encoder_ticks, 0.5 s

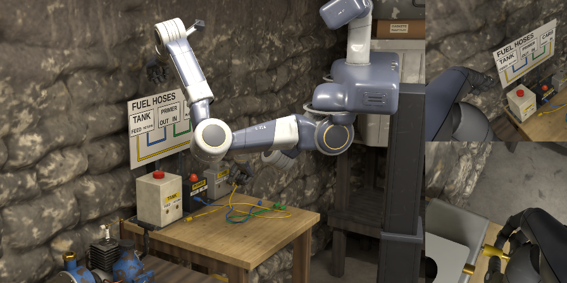R joints 14 46 49 48 -43 -65 75, 523 -540 48, 39 22 -89, -38 -85 -37, 2, tips 18 34 106, 19 58 107, 7 45 62, -10 43 56, -22 42 50. L joints 28 92 -35 71 91 -93 14, 535 77 583, -14 -43 -89, -78 60 -17, 96, tips 15 12 123, 21 -106 124, 4 -106 125, -13 -107 122, -28 -104 102. Torso joints 738. Base. Camera -57 1700 907, 27 -92 -28, -96 -28 0
2213,2569,2611,2598,1559,1304,2907,2,18,34,106,19,58,107,7,45,62,-10,43,56,-22,42,50,2363,3095,1647,2858,3080,994,2212,96,15,12,123,21,-106,124,4,-106,125,-13,-107,122,-28,-104,102,738,0,0,2048

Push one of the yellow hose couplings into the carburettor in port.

2214,2572,2609,2595,1558,1306,2909,0,20,45,101,20,48,102,7,45,62,-10,44,55,-21,42,51,2362,3096,1646,2856,3080,995,2211,96,15,12,123,21,-106,124,4,-106,125,-13,-107,122,-28,-104,102,738,0,0,2048
